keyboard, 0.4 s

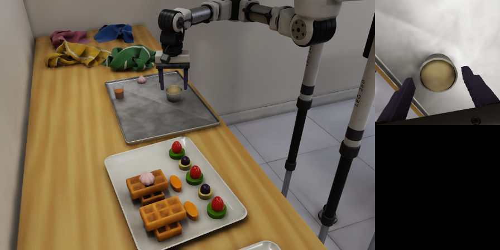R -56 525 1049, 0 100 0, -100 0 -1, 69. Base. Camera 583, -1 55 84, 100 2 0

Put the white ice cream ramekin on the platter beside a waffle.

> f21 x3
